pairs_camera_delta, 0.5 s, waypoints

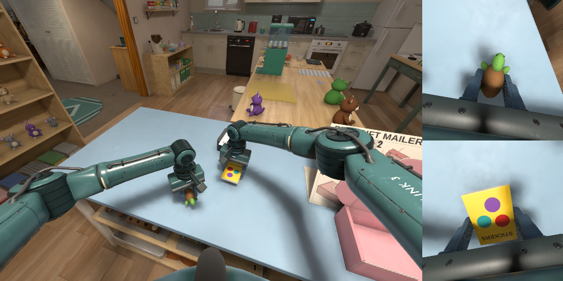R 93 127 706, 0 77 64, -92 -25 31, 70. L -79 200 611, 1 79 61, -90 27 -34, 35. Base. Head 0 39. Camera 583, 0 -78 -63

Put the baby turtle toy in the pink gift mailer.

R: position x=+59 y=-70 z=-172 rotation rx=+2.3 ry=-8.5 rz=-7.7 grip=-12 | L: position x=-79 y=-117 z=-145 rotation rx=+3.4 ry=+10.2 rz=+8.7 grip=-6 | base forward=+0 left=+0 turn_left=+0.0
